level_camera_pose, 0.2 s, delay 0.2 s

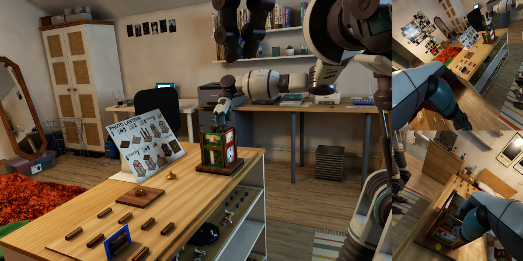R 101 393 1428, -5 100 -8, -53 -10 -84, 1, tips 21 46 152, 34 67 154, 9 68 154. L 95 -4 292, 0 100 0, 59 0 -81, 119, tips 22 14 152, 30 -130 154, 6 -130 154. Base. Camera 568, -2 25 97, 100 8 0
R525598607495600492447490416001t500500500i500500500m500500500 L524499323500600500559500419119t500500500i500500500m500500500 B500500500

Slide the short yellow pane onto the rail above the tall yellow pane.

R525598607495600492447490416023t500489501i500512500m500511500
